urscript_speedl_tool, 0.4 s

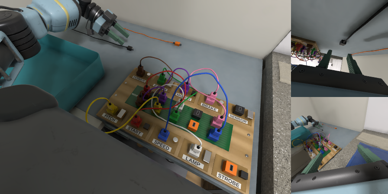R 447 164 15, -34 40 85, 93 -1 38, 110. L -97 346 564, 77 59 -24, 30 0 95, 48. Base. Head 28 55. Camera 1264, 0 82 57, 100 0 0

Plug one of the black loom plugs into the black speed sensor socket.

speedl(in_tool([0.000, 0.000, 0.000, 0.00, 0.00, 0.00]), a=5) # right
rq_move(0) # right
speedl(in_tool([0.003, 0.003, 0.006, -0.01, 0.00, -0.01]), a=5) # left
rq_move(144) # left
set_base([0.000, 0.000, 0.000])
set_head([0.00, 0.00])
